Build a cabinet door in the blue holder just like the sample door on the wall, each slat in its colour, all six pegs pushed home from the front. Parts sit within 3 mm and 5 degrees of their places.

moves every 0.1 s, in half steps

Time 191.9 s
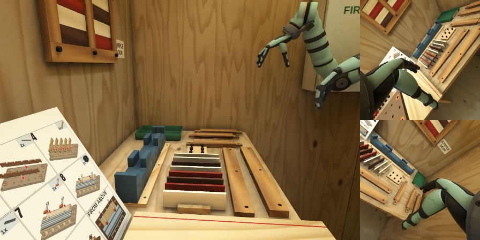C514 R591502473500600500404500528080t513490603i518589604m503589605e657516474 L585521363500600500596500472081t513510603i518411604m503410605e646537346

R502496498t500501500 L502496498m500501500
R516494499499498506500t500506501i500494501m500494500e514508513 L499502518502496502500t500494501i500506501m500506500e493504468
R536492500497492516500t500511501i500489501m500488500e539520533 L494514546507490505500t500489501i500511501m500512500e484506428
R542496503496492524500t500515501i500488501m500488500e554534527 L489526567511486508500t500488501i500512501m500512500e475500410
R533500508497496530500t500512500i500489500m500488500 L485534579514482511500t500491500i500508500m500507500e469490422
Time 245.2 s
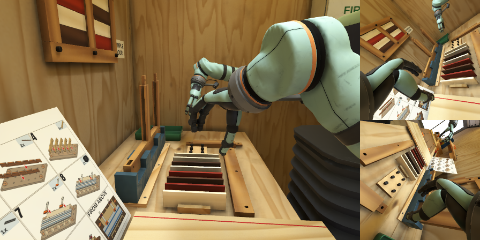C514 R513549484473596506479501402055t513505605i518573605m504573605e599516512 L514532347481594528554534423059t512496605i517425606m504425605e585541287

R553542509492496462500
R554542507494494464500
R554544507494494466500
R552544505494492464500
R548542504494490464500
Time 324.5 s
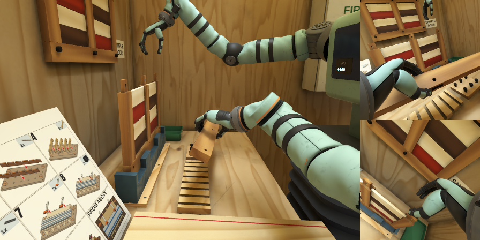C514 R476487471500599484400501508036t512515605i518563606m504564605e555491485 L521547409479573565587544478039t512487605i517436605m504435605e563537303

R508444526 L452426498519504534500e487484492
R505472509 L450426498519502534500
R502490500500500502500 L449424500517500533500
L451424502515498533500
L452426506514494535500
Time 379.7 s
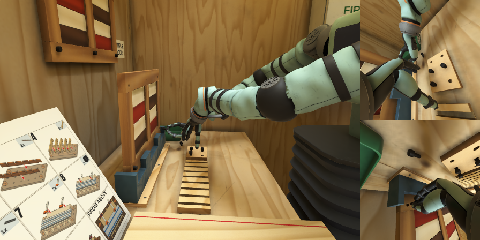C514 R489567480400491499494574433005t513530604i518547604m503549605e596516511 L511572451487599495539500408081t513510603i518411604m504411605e553518364

R498494502498496498500 L503498496500486500500t500483502i500510501m500512500e497490504
R495492505499496496500 L502496498500478500500t500485501i500513501m500512500e495484507
R495494503 L502496498502472500500t500489500i500511500m500512500e496482510
R496496499500500498500 L504496499502470500500t500490500i500510500m500512500e498484512
L504496499500470500500t500488500i500510500m500512500e499482516
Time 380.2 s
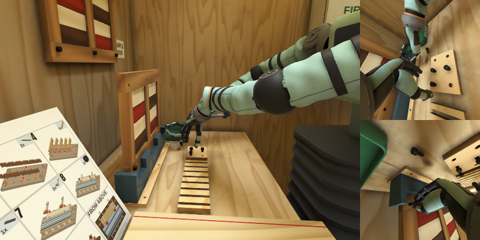C514 R488567481400494497497574433005t513530604i518547604m503549605e593512512 L511572451489599493559501420046t513489605i518429606m504431605e552515365

L504498499500476500500t500488500i500511500m500512500
L503496496500488500500t500491500i500511500m500511500
Lt500497500i500506500m500505500
L503496496m500501500
Lt500495499i500504499m500502500
Lt500498499i500503499m500501499
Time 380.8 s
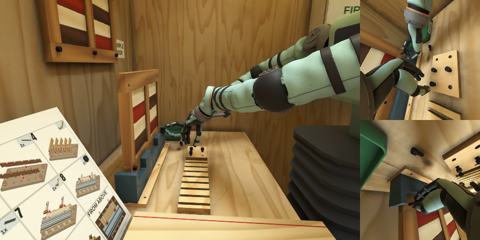C514 R488567481400494497497574433005t513530604i518547604m503549605e592512512 L511572451490599491566500425022t513478604i518442605m504443605e552514367

R501496496500500502500 Lt500494499i500505499m500503499
R497498495501500504500 Lt500501500i500501500m500501500
R496498497
R496496497 Li500499501
R496496497t499506499i500498500
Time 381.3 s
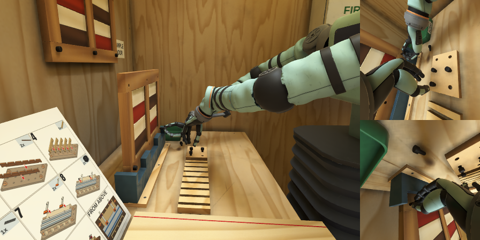C514 R486567480400492497496574433005t513530604i518547604m503549605e592513511 L511572451490599491566500425021t513478604i518444605m504444605e552514367

R496496497
R494496497
R496496499t499503499i499499500m501497499
Rt500502499i499500500m501498499
hold
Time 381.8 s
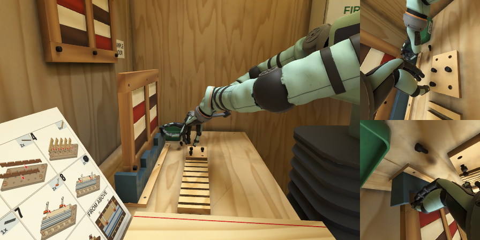C514 R485567481400492497496574433006t512529605i517548605m504549605e591513510 L511572451490599491566500425021t513478604i518444606m504444605e552514367

Rm500498499
hold
R501496496t500505498i500498499 L502502498e501492506
R499496496 L502514498500502500500e504488513
R496496497 L502522498e508490515
